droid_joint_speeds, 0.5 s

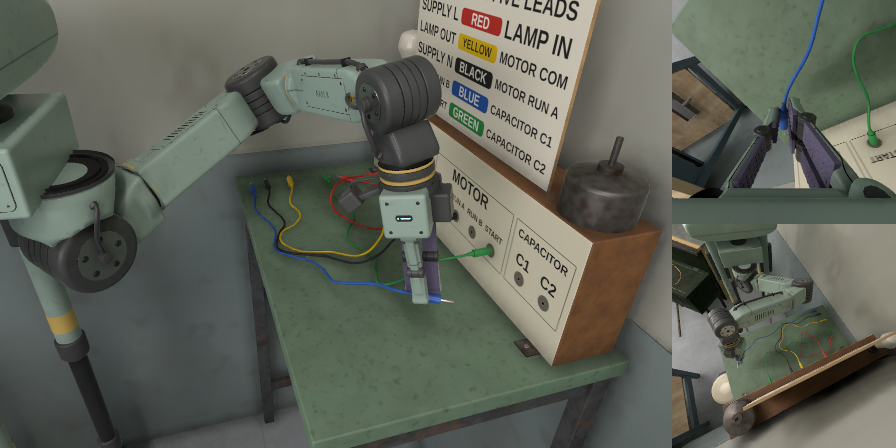R joints -45 109 68 112 -108 -93 -45, 663 -136 111, 18 -10 -98, 46 89 -1, 11. Torso joints 565. Base. Camera 465 -607 504, 15 84 -52, 98 -17 1

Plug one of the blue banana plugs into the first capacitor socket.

[0.16, 0.04, 0.17, -0.38, 0.18, -0.11, -0.63, 1.00, 0.000, 0.000, 0.000, 0.000]
